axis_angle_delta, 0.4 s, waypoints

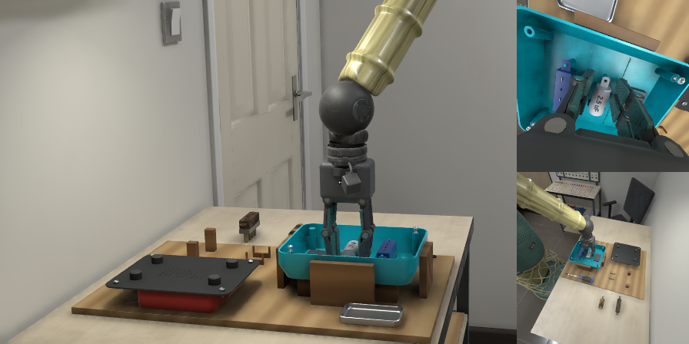R 597 55 930, 0 0 -100, 100 -6 0, 38. Base. Camera 394 1362 1339, 25 -95 -20, -97 -25 -4

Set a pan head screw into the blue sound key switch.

position: -0.7 -1.2 5.0; rotation: 0.23 0.06 0.97 0.6
base: 0.0 0.0 0.0
